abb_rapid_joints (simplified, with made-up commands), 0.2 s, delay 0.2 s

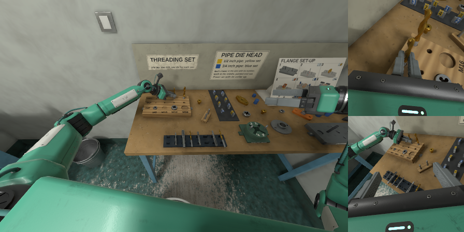R joints 30 40 14 128 -87 90 4, 492 -269 1170, 49 77 -41, 77 -60 -22, 110. L joints 60 37 -63 79 -82 41 -38, 763 113 929, 43 -75 -50, -87 -50 1, 9. Torso joints 620. Base. Head 9 47. Camera 133 12 1411, 67 11 -73, 16 -99 0
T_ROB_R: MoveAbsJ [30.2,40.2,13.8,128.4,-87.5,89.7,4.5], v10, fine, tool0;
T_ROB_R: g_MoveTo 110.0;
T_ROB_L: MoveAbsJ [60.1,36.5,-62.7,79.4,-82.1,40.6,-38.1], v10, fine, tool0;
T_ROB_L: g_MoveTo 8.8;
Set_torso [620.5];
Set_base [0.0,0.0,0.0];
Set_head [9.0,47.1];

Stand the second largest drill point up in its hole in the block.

T_ROB_L: MoveAbsJ [60.1,36.5,-62.7,79.4,-82.1,40.5,-38.1], v10, fine, tool0;
T_ROB_L: g_MoveTo 28.2;
Set_base [0.2,0.0,0.0];
